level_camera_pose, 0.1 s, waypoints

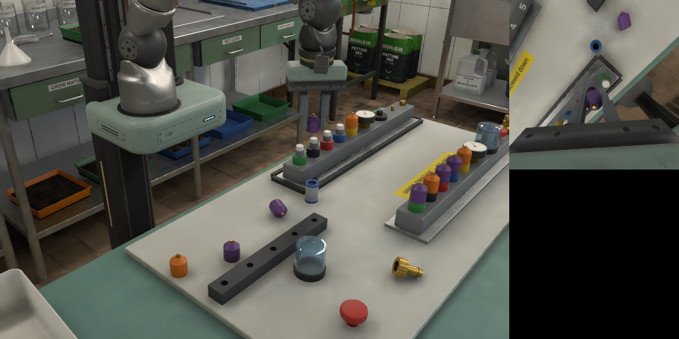R 117 400 932, 0 100 0, -100 0 -7, 26. Camera 542, 0 48 88, 100 0 0
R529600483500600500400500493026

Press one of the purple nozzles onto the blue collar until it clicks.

R538599494500600500400500494000
